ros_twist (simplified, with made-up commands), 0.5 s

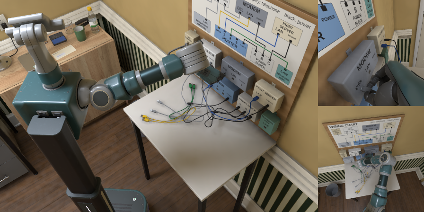R 411 -627 259, 52 -55 -66, -72 -69 0, 0, tips 15 36 124, 16 57 125, 7 44 65, -9 40 58, -21 40 52. Base. Camera -626 -485 1248, 64 11 -76, 8 -99 -8

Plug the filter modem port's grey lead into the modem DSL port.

twist: {linear: {x: 0.008, y: -0.002, z: 0.000}, angular: {x: 0.00, y: 0.00, z: 0.00}}
gripper: {position: 0.000}
thumb: {thumb_x: 0.002, thumb_y: 0.008, thumb_z: -0.008}
index: {index_x: 0.002, index_y: -0.008, index_z: -0.008}
middle: {middle_x: 0.000, middle_y: 0.002, middle_z: 0.000}
ring: {ring_x: -0.001, ring_y: 0.008, ring_z: -0.005}
little: {little_x: -0.001, little_y: 0.003, little_z: -0.002}
cmd_vel: {linear: {x: 0.000, y: 0.000}, angular: {z: 0.000}}
